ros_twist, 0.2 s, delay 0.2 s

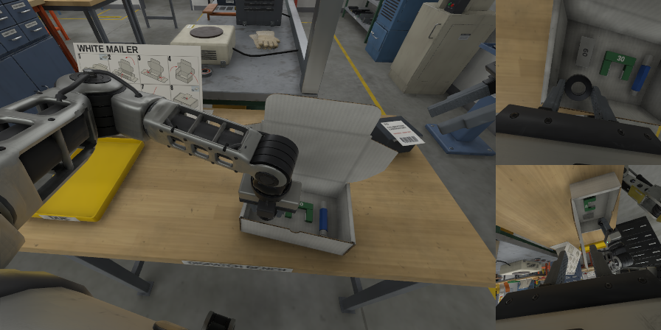R 487 -225 1090, -2 71 -71, -100 -3 0, 41. L 355 40 875, 17 1 -98, 3 -100 -1, 47. Base. Head 16 49. Camera 115 20 1299, 64 18 -75, 27 -96 0

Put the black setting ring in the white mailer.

right_twist: {linear: {x: 0.000, y: 0.000, z: 0.000}, angular: {x: 0.00, y: 0.00, z: 0.00}}
right_gripper: {position: 0.041}
left_twist: {linear: {x: 0.003, y: 0.002, z: -0.074}, angular: {x: 0.00, y: 0.00, z: 0.00}}
left_gripper: {position: 0.037}
cmd_vel: {linear: {x: 0.000, y: 0.000}, angular: {z: 0.00}}
head: {pan: 0.00, tilt: 0.00}
